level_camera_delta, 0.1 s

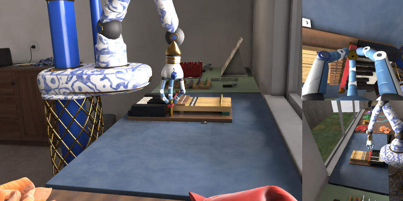R 65 287 1220, -9 100 2, -86 -9 50, 21, tips 0 -18 145, 16 9 146, -17 9 146. Base. Camera 1137, -1 23 97, 100 5 0

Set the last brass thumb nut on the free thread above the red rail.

R500501500500500500497t500499500i501500500m499500500 B500500500
